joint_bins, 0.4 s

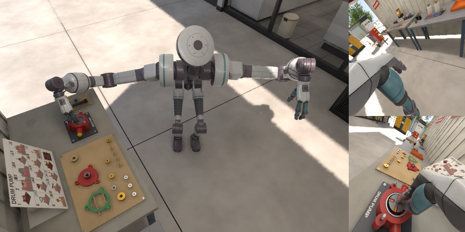R joints 2 63 74 87 98 -96 -44, 416 -815 94, 6 7 -100, 92 38 9, 0, tips 21 46 153, 25 67 155, 8 56 79. L joints 8 79 71 118 88 -97 18, 508 568 259, 0 0 -100, -100 0 0, 119, tips 21 14 152, 30 -130 154, 6 -130 154. Torso joints 270. Base. Camera 1401 -158 1230, -66 1 -75, 2 100 0

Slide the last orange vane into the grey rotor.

128 126 127 129 127 129 127 0 129 129 128 128 128 128 128 128 128 128 128 128 128 128 128 128 255 128 128 128 128 128 128 128 128 128 128 128 128 128
